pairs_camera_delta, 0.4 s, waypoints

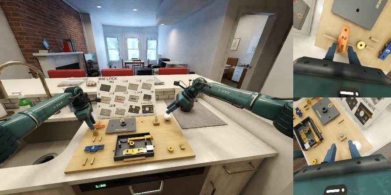R 127 69 601, -63 62 47, 27 -39 88, 39. L -313 158 609, 18 86 48, 29 42 -86, 38. Base. Camera 1359, 0 -91 -41

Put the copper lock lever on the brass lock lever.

L: position x=+0 y=+3 z=+1 rotation rx=+0.0 ry=-0.5 rz=-0.2
